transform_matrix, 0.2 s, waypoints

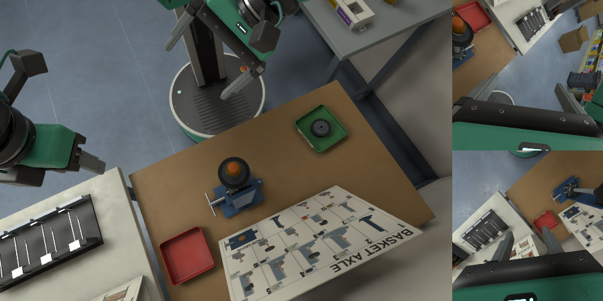R 584 -339 452, 0 -1 -100, 38 92 -1, 55. L 498 -100 466, -5 -72 -70, -64 -51 57, 110. Base. Camera 757 -125 812, -30 4 -95, 34 94 -7
right matrix: -0.923 0.384 -0.004 0.584 0.384 0.923 -0.006 -0.339 0.001 -0.007 -1.000 0.452; gripper: 0.055
left matrix: 0.765 -0.642 -0.053 0.498 -0.478 -0.510 -0.715 -0.100 0.432 0.573 -0.697 0.466; gripper: 0.110
base: 0.000 0.000 0.000

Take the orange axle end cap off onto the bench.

right matrix: -0.923 0.384 -0.004 0.584 0.384 0.923 -0.007 -0.338 0.001 -0.008 -1.000 0.452
left matrix: 0.685 -0.728 0.024 0.513 -0.556 -0.544 -0.629 -0.093 0.471 0.417 -0.777 0.451
